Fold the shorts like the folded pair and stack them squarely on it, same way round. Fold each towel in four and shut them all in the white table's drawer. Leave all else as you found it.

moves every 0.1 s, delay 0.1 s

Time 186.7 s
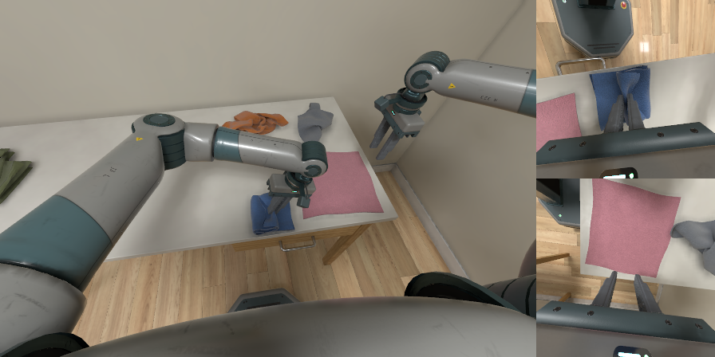C556 R592636365500600500487500599040e650557303 L507666326466594495407466485010e446587327 E492555

L490494498500500500540
L489494498500500500540
L492496498500500500514
hold
hold
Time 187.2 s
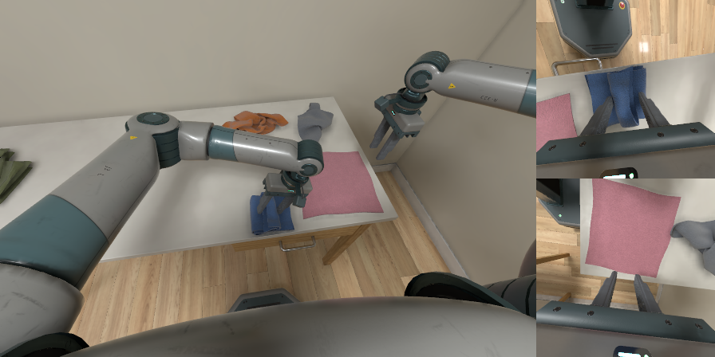C556 R592636364500600500487500599040e650557303 L504665325466594495407465485061e443586327 E492555

L500499499
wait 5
L499499499
hold
hold
L495498498501500494500
L492496498502500488500
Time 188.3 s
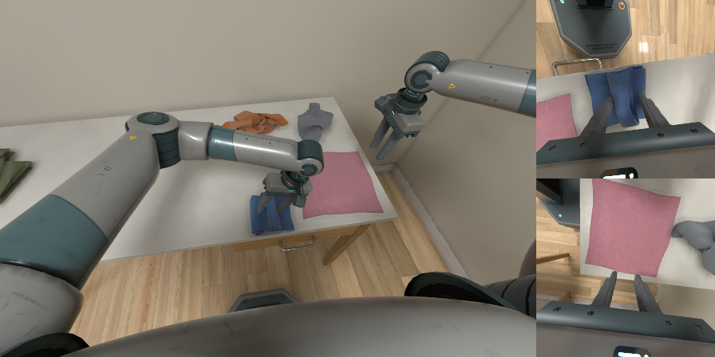C556 R592636364500600500487500599040e650557303 L504665325466594494407465485061e442586327 E492555

L489495498503500482500
L490495498503500481500
L492496497503500480500
L496498498503500482500
L497502498502500486500
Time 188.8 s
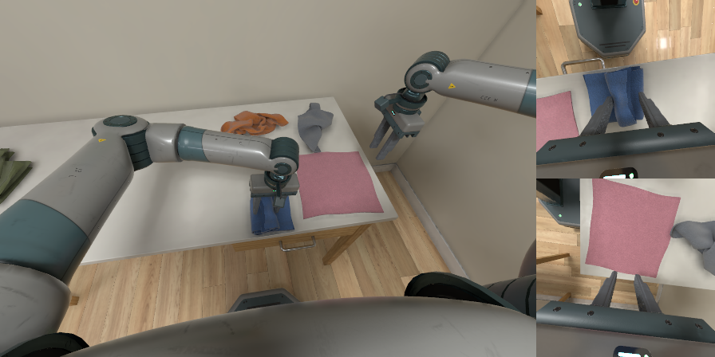C556 R593636364500600500487500599040e650557303 L501664325489599498402489484061e422588324 E492555

L498506499501500491500
L498506498
L499504499
L499501499500500499500
hold
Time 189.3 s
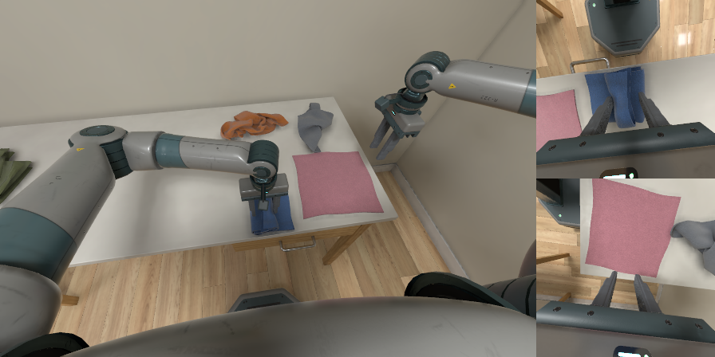C556 R593636365500600500487500599040e650557303 L500666324500600500401500484061e416590322 E492555

hold
hold
hold
hold
hold
L504499499500500500525
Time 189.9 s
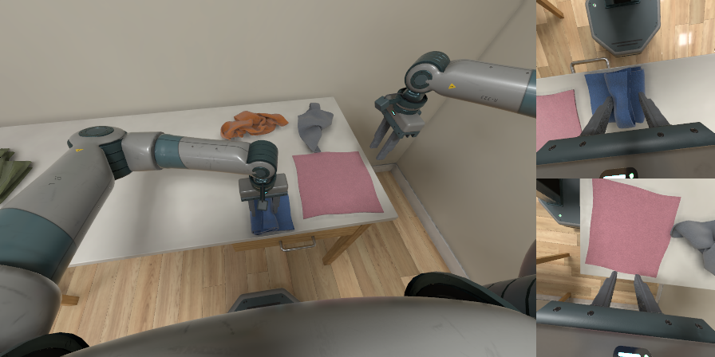C556 R593636365500600500487500599040e650557303 L500666324500600500401500484061e415590321 E492555

L509499500e511497504
L513499501
L514499502
L514498502
L513497501
